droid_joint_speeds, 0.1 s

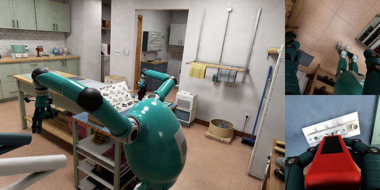R joints 103 128 -82 92 108 -89 90, 321 -633 1032, 9 -2 -100, -22 -98 0, 36, tips 0 -26 145, 12 26 146, -12 27 146. L joints 22 136 7 90 -45 95 -58, 397 427 1156, 0 -1 -100, 35 -94 1, 126, tips 0 75 145, 12 -74 147, -12 -74 147. Torso joints 425. Base. Camera -337 1059 1597, 34 -89 -29, -92 -37 7

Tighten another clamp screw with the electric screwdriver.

[0.00, 0.01, 0.03, 0.01, 0.00, -0.03, 0.02, 0.83, 0.000, 0.000, 0.000, 0.000, 0.000, 0.000, 0.000, 0.000, 0.000, 0.01, 0.00, 0.00, 0.00, 0.00, 0.00, 0.00, 0.00, 0.000, 0.000, 0.000, 0.000, 0.000, 0.000, 0.000, 0.000, 0.000, 0.000, 0.000, 0.000, 0.00]
